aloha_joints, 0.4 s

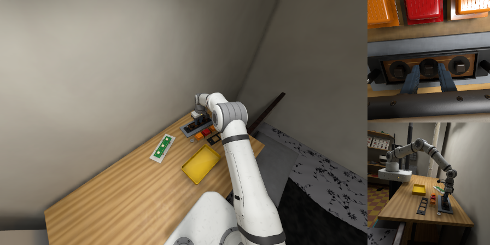R joints -53 63 62 0 55 -25, 483 551 920, 0 -1 -100, -98 21 0, 32. Torso joints 606. Base. Head 45 50. Camera -22 205 1633, 46 45 -77, 71 -71 0
[-0.918, 1.096, 1.089, -0.009, 0.967, -0.434, 0.29, 0.606, 0.000, 0.000, 0.000, 0.783, 0.871]

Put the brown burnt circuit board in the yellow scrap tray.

[-0.918, 1.096, 1.088, -0.009, 0.967, -0.434, 0.11, 0.606, 0.000, 0.000, 0.000, 0.782, 0.871]
